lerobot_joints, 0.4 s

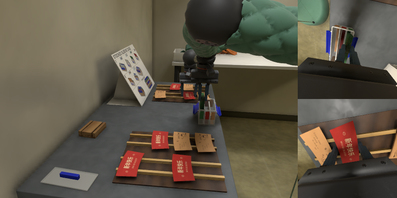R joints 104 68 -115 117 -92 76 -51, 663 -403 784, 0 0 -100, 99 16 0, 62. L joints 107 17 -106 115 100 -74 5, 590 -120 870, 0 1 -100, 100 2 0, 14. Torso joints 526. Base. Camera 609 868 1221, 20 -91 -35, -98 -22 0
{"right_j1.pos": 103.6, "right_j2.pos": 68.3, "right_j3.pos": -115.0, "right_j4.pos": 116.7, "right_j5.pos": -91.5, "right_j6.pos": 76.4, "right_j7.pos": -51.5, "right_grip.pos": 57, "left_j1.pos": 106.8, "left_j2.pos": 16.8, "left_j3.pos": -106.0, "left_j4.pos": 114.6, "left_j5.pos": 100.2, "left_j6.pos": -73.8, "left_j7.pos": 5.4, "left_grip.pos": 13, "t1.pos": 525.9, "forward.pos": 0.0, "left.pos": 0.0, "turn_left.pos": 0.0}

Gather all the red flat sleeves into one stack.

{"right_j1.pos": 103.6, "right_j2.pos": 68.4, "right_j3.pos": -115.0, "right_j4.pos": 116.7, "right_j5.pos": -91.5, "right_j6.pos": 76.3, "right_j7.pos": -51.5, "right_grip.pos": 45, "left_j1.pos": 105.6, "left_j2.pos": 16.3, "left_j3.pos": -107.5, "left_j4.pos": 114.7, "left_j5.pos": 98.4, "left_j6.pos": -72.3, "left_j7.pos": 6.0, "left_grip.pos": 0, "t1.pos": 527.7, "forward.pos": 0.0, "left.pos": 0.0, "turn_left.pos": 0.0}
